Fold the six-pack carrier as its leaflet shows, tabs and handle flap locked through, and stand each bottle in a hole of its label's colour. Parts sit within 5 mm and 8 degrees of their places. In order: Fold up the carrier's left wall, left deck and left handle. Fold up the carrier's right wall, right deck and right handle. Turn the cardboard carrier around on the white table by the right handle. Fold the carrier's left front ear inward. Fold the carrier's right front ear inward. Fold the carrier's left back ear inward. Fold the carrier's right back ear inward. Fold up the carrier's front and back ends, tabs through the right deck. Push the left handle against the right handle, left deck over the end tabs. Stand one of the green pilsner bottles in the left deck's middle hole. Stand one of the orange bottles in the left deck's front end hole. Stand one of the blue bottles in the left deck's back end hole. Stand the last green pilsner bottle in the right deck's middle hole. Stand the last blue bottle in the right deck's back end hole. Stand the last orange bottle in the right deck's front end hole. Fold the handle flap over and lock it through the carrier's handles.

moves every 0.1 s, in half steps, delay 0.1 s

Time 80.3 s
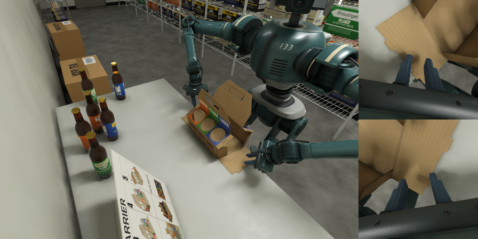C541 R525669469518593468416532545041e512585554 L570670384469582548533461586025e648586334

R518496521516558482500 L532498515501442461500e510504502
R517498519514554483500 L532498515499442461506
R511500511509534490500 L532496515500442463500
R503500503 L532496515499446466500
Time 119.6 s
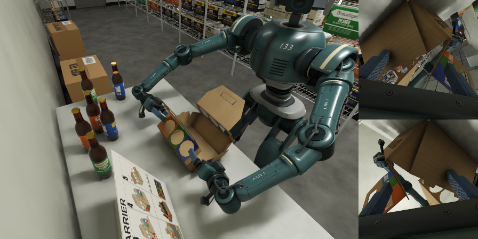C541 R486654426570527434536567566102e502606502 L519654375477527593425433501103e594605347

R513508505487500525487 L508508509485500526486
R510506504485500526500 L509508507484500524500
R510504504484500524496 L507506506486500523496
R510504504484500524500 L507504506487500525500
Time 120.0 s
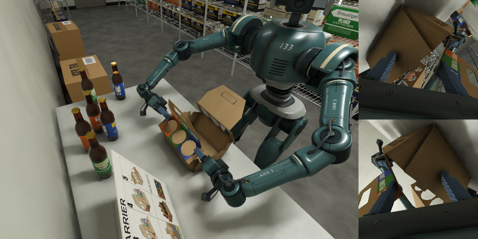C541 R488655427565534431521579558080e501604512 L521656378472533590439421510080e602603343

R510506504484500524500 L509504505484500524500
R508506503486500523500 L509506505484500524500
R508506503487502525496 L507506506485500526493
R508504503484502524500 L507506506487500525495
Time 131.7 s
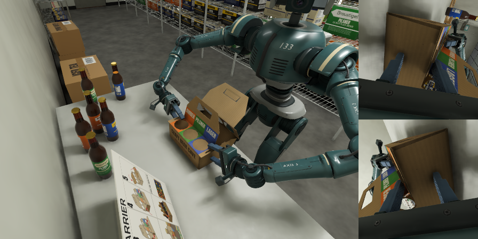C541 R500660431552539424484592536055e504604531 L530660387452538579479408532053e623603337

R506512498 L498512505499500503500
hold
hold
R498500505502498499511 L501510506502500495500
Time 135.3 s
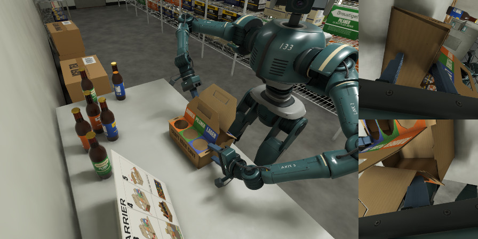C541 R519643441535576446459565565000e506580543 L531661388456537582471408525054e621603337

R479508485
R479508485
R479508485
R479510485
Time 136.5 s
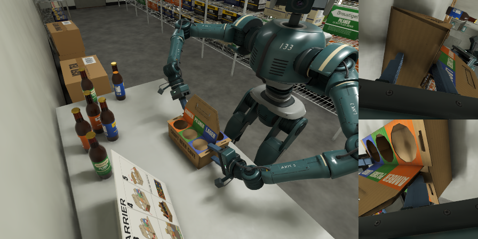C541 R506651434535576446459564565000e502585533 L531661388455536582471408525054e621604337

Re497498493 Le501504502
R501508497
hold
hold
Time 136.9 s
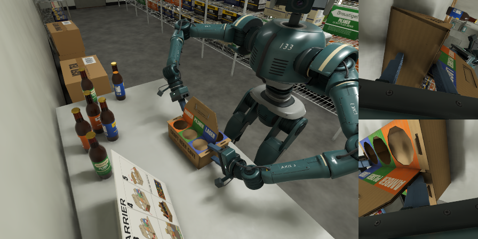C541 R506652433535576446459565565000e501585532 L531661388455537582471408525054e621604337

R504490505 L509502492500502496510
R506474515 L518488477
R499458533 L533472451499500498500
R491448550 L545456433498500501500e548460486
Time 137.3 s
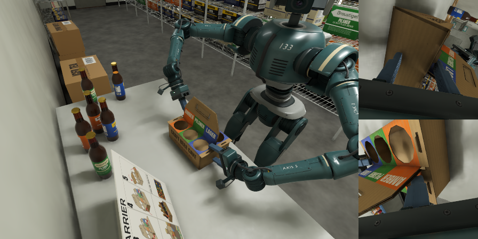C541 R506650435535576446459564565000e502584534 L532660386457537582469408525064e622603336

R477444564 L544448425488498497500
R465444571501500502510 L533442425475496493500
R451446569503504507507 L526436428465494489500
R437448562504510516510 L522432430458494488500
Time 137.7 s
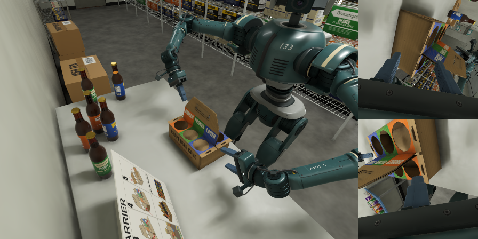C541 R502638448534577446459564565001e508580547 L541649370456546577467412534064e634592333

R423452550508516525500 L521432428455494486500
R414454543509518531509 L520434429455494486497
R409452541510520533500 L521432428453494485500
R409452541510522533507e511478511 L521430426453494485500
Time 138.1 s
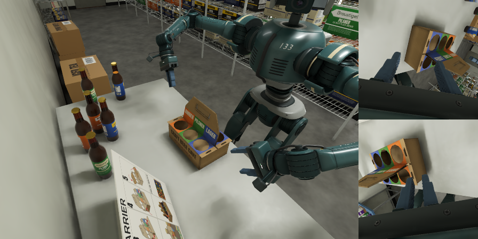C541 R486627460514584447456553572018e513576555 L546634353458573554457432559063e642580333

R407452542510522533500 L520430424453494485500
R409452541510522533507 L521430426453494485500
R409452541510522533500 L521428426453494487500
R410450543510522533507 L520426424453492487500e492460506
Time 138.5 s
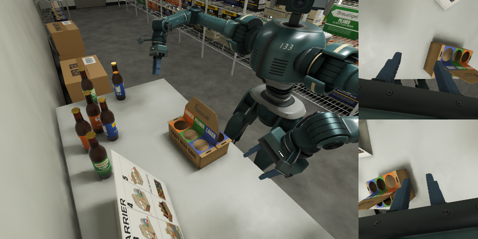C541 R465616469484587453458537583032e516573557 L550619336465591521448462576061e645572334

R411448542510522533500 L521426426454492485500
R410448543510522533507 L520430429457494486500
R411448542510522533500 L512458458473498492500
R410446543510522533507e495482489 L505486485490500496500
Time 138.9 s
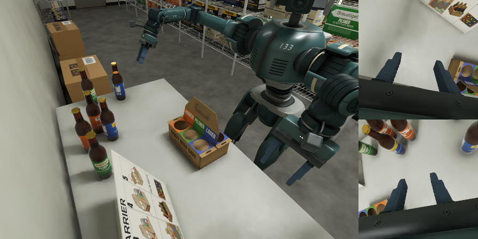C541 R445604479456583465466521592046e515571557 L555602320473595487441495581061e643564335

R411446542508520534500e495480487
R411446542510522535507 L498502501
R410446545510522535500
R418448542509520531500
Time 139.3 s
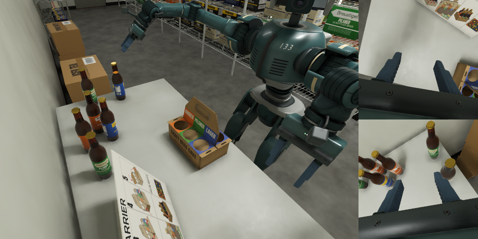C541 R426592489432571480478507597060e514567554 L555600318475595482441500581061e643564336

R452468525504512520500
R483490507
hold
hold
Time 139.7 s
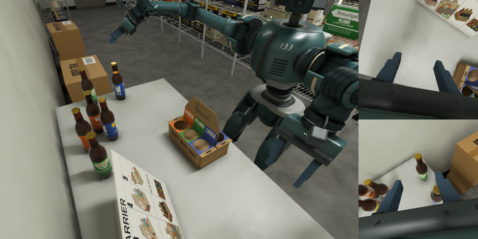C541 R414585495421560489487500599060e512566551 L555600318475595482441500581061e643564336

hold
hold
B504498500
B515494500
B530489499
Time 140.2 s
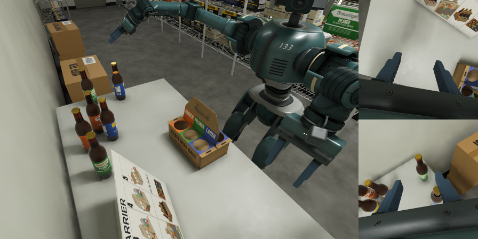C541 R413584495421560489487500599060e512566551 L554600318475595482441500581061e642564336

B542486499
B548484499
B546484500
B537486500
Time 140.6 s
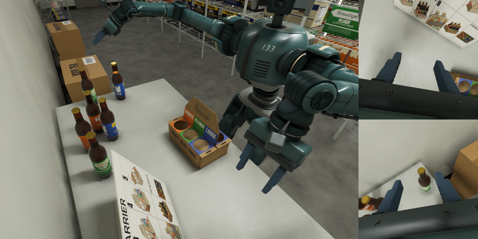C541 R394585491421560489487500599060e495566548 L534600314475595482441500581061e624564332

B524491499
hold
hold
hold
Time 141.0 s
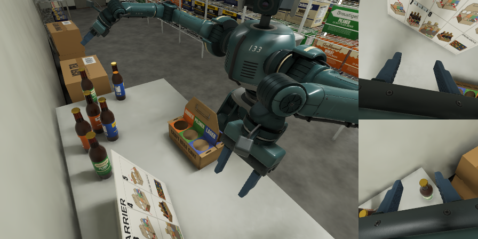C541 R384585490421560490487500599060e483566545 L524600312475595482441500581061e612563330

hold
hold
hold
hold
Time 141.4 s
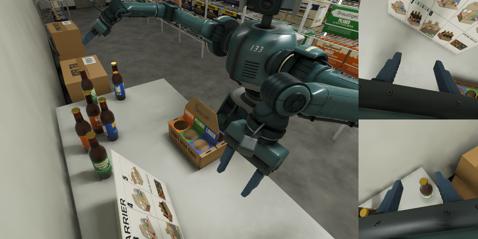C541 R385585490421560489487500599060e483566546 L525600312475595482441500581061e613564330

R487530499
R469562498
R464576498
R467572499
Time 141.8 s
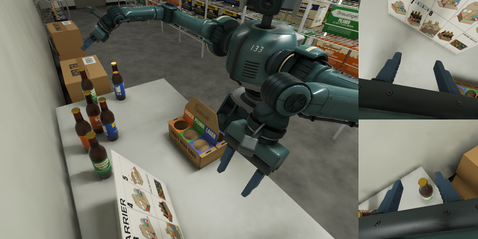C541 R381594490421560490487500599060e482568544 L525600312475595482441500581061e613564330

R467570499
R468566496
R480540500
hold
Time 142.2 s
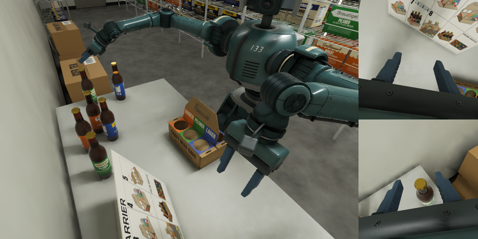C541 R374609489421560490487500599060e478572540 L525600312475595482441500581061e613564330

hold
hold
hold
hold
R487536495
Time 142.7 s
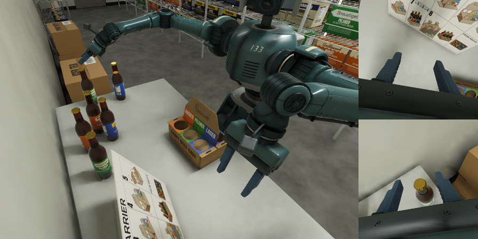C541 R374609490421560489487500599060e478573539 L525600312475595482441500581061e613564330

R475570491500500500495e482514468
R473574492
R476558495500500500490
R481548497
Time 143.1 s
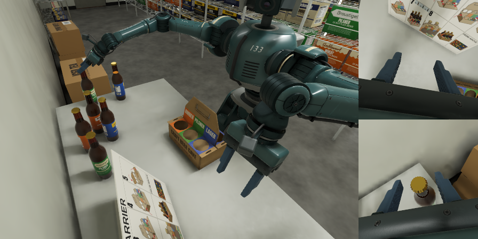C541 R369622488421560490487500599060e475575534 L525600312475595482441500581061e613564330

R483542496500500500460
R488524498
R497508499
hold
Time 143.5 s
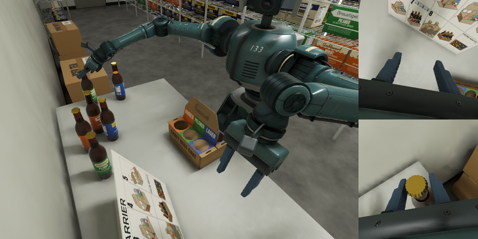C541 R365629488421560490487500599035e473579529 L525600312475595482441500581061e613564330

hold
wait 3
R500496500
R504480498
R511462495
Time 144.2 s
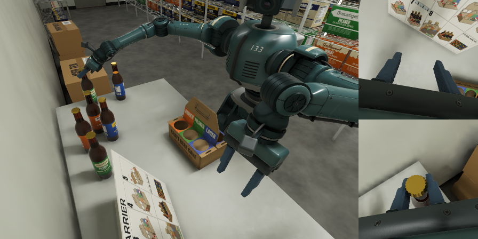C541 R366629488421560490487500599029e473579529 L525600312475595482441500581061e613564330

R537458480499496503500
R567472467499492503500
R579488462500492500500
R578496463500494500500
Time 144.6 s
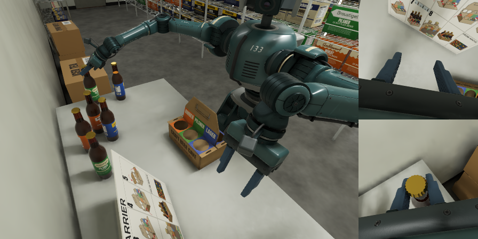C541 R374623484421560488484500599029e476577536 L525600312475595482441500581061e613564330

R562510467498494501500
R544524477e508502514
R523528488500498500500
R507522495500498500510
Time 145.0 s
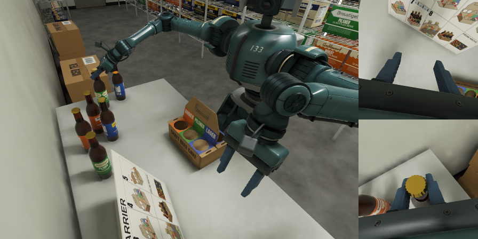C541 R387626477422560484480500598029e479577541 L525600312475595482441500581061e613564330

R502510499500498500506
hold
hold
hold
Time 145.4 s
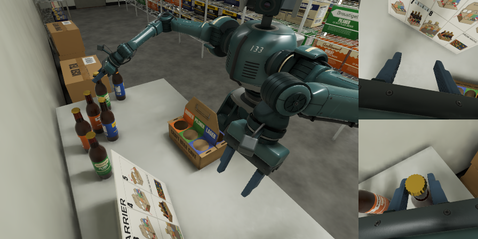C541 R388628476422560483479500598035e479578541 L525600312475595482441500581061e613564330

hold
R501502502500502496505
R503506503506502478500
R505510502511500459506
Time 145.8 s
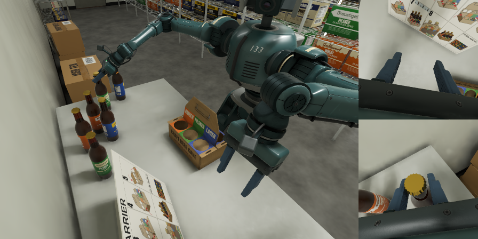C541 R388629477422561484480500598039e478578541 L525600312475595482441500581061e613564330

R509510501511500450500
R511508500510500448505
R513506501510500448500
R513504501509498450500
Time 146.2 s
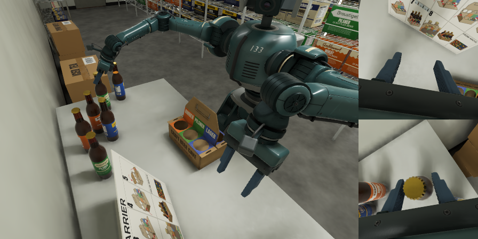C541 R390631477448585490480500598050e474574532 L525600312475595482441500581061e613564330

R510504498506498469500
hold
R501500502
R499498503500500500500
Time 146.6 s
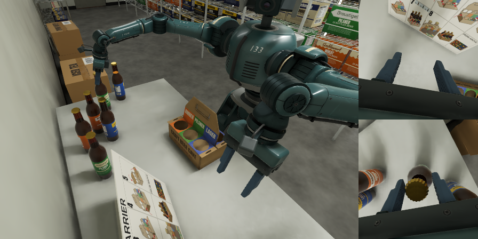C541 R392632477470595494479500598050e471574521 L525600312475595482441500581061e613564330

hold
hold
R498502496500502500492
R496502495500500500470
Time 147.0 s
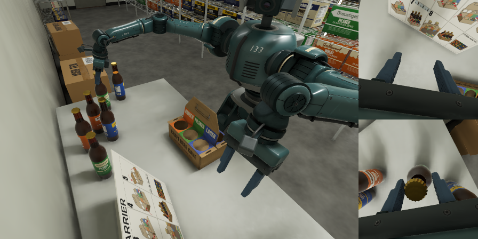C541 R392631477470595494479500598050e471574521 L525600312475595482441500581061e613564330

R497500497500500500500
hold
hold
hold
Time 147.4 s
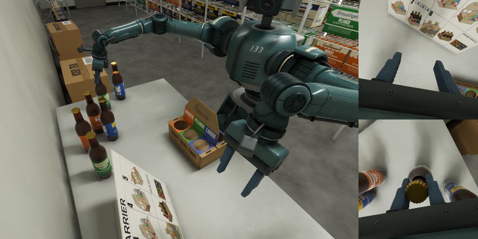C541 R391632477470595494480500598029e471574520 L525600312475595482441500581061e613564330

hold
R500494500
R500470500
R499440498
R501414497
R502400499
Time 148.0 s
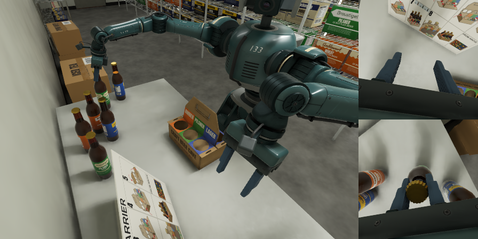C541 R391626477470595494480500598029e471572520 L525600312475595482441500581061e612564330

R500396500
R499404498e506458482
R500442500e504472490
R500480500e504492498
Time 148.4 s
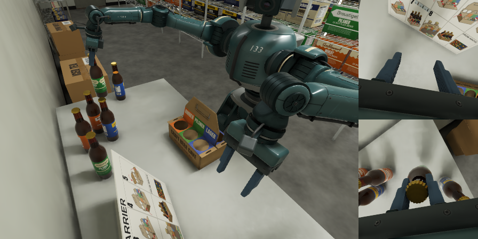C541 R391605477470595494480500598029e472563517 L525600312475595482441500581061e613564330

Re503500501
hold
hold
hold
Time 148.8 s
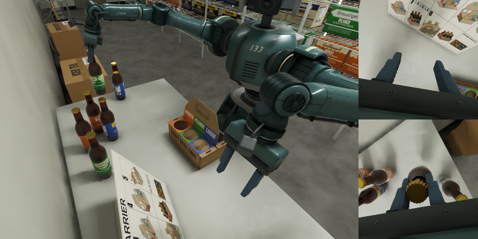C541 R391603477470595494480500598029e472562516 L525600312475595482441500581061e613564330

hold
R502496499
R504494498
hold
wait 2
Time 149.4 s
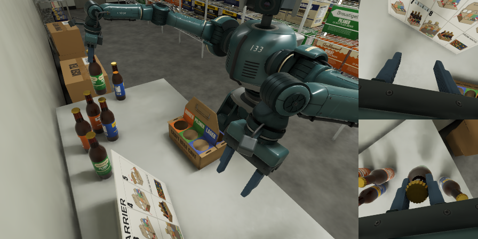C541 R391603476470595494480500598029e473562516 L525600312475595482441500581061e613564330

R542496491500494500500
R585496479500490500500
R605494475500490500500
R607496472500488500500
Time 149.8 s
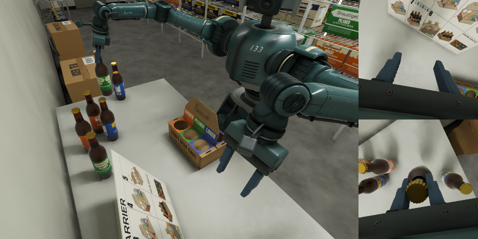C541 R403603473470595492475500597029e475561525 L525600312475595482441500581061e613564330

R607498472499488498500
R608496474499488498500
R608496474500488500500e517492530
R607496472500488500500e514492522
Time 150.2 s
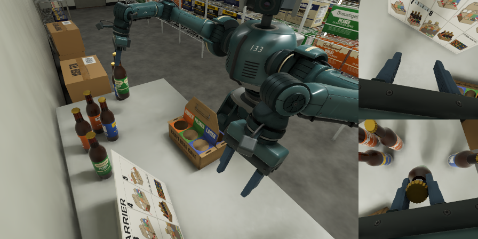C541 R426603467470595489466500594029e479561536 L525600312475595482441500581061e613564330

R609496471501488497500e511492515
R607496472501488497500e508490509
R607498472500488500500
R607496472500488500500
